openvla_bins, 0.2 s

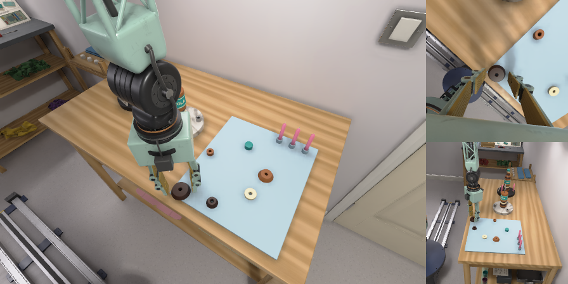R -96 124 584, 3 65 76, 99 -9 4, 70. Camera 567, -3 -64 -76

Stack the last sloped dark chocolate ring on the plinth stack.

129 132 133 128 128 128 101
